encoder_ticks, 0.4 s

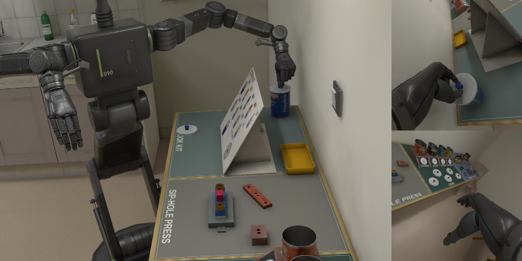R joints 112 56 -100 98 -102 69 -135, 534 -286 335, 0 1 -100, 100 0 0, 96, tips 15 -12 123, 21 106 124, 4 106 125, -13 107 122, -28 104 102. L joints 82 117 -105 72 142 -62 -77, 147 687 146, -1 -10 -100, -97 24 -1, 4, tips 15 -34 124, 16 -61 125, 7 -45 62, -10 -43 56, -22 -42 51. Torso joints 390. Base. Camera 1829 -468 925, -83 36 -43, 43 90 -8
3318,2690,913,3168,884,2832,516,96,15,-12,123,21,106,124,4,106,125,-13,107,122,-28,104,102,2982,3383,850,2863,3663,1344,1168,4,15,-34,124,16,-61,125,7,-45,62,-10,-43,56,-22,-42,51,390,0,0,2048

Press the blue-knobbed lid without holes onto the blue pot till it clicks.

3317,2684,913,3166,883,2833,519,96,15,-12,123,21,106,124,4,106,125,-13,107,122,-28,104,102,3014,3371,804,2848,3665,1350,1151,0,17,-52,117,19,-43,118,7,-45,62,-10,-43,56,-21,-41,51,390,0,0,2048
